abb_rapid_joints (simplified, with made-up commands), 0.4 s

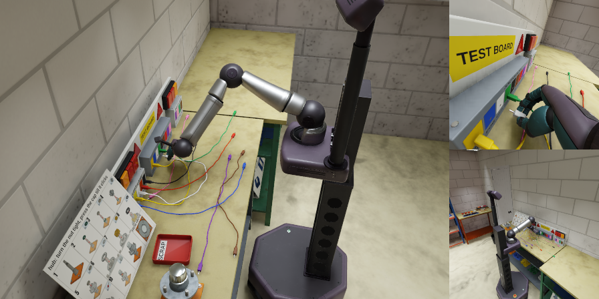R joints 4 70 44 83 78 -83 -12, 649 85 916, 43 -8 -90, 10 -99 13, 6, tips 15 36 124, 25 57 125, 7 58 125, -10 43 56, -22 41 51. Torso joints 767. Base. Camera 72 1393 2070, 19 -76 -62, -97 -24 0
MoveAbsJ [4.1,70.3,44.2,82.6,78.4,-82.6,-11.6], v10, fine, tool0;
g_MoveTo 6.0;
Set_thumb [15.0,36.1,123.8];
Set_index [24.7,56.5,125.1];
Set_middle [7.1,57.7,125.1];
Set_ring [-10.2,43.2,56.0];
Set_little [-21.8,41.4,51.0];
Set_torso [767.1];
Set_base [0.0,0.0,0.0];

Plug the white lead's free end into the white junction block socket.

MoveAbsJ [0.6,74.5,46.4,64.3,90.0,-90.5,-33.5], v200, fine, tool0;
g_MoveTo 0.0;
Set_thumb [22.4,78.1,98.8];
Set_index [18.9,34.4,114.1];
Set_middle [4.2,35.2,111.6];
Set_ring [-10.3,43.5,55.7];
Set_little [-21.4,41.3,51.3];
Set_base [-0.1,0.0,0.0];
